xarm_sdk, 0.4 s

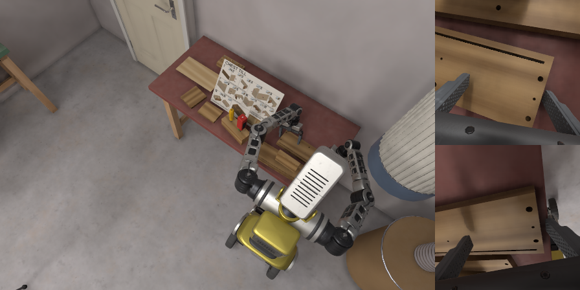R 512 -53 30, -28 26 -92, -14 -96 -23, 110. L 529 195 31, -31 -22 -92, -1 97 -23, 110. Base. Camera -346 71 1580, 34 26 -90, 58 -81 -2
right.set_servo_cartesian([511.9, -53.0, 30.3, -166.1, 17.8, -4.1])
right.set_gripper_position(850)
left.set_servo_cartesian([528.7, 195.3, 31.3, -165.9, -17.9, 176.3])
left.set_gripper_position(850)
base.move(0.0, 0.0, 0.0)

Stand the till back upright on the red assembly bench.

right.set_servo_cartesian([514.0, -34.8, 28.1, -166.1, 17.7, -4.1])
left.set_servo_cartesian([527.4, 178.5, 29.0, -166.0, -17.9, 176.3])
